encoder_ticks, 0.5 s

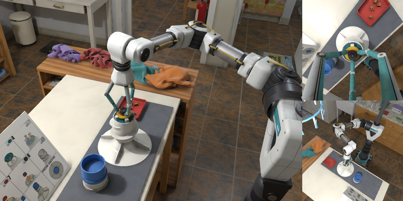R joints 102 33 -84 99 99 -100 -122, 599 -108 219, 0 0 -100, -99 -15 0, 35, tips 0 -24 199, 21 12 199, -21 12 199. Torso joints 353. Base. Camera 322 717 979, 15 -76 -63, -97 -23 4
3203,2425,1088,3171,3177,915,659,35,0,-24,199,21,12,199,-21,12,199,353,0,0,2048

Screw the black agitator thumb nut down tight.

3194,2423,1105,3171,3171,902,341,36,0,-25,199,21,12,199,-20,12,199,351,0,0,2048
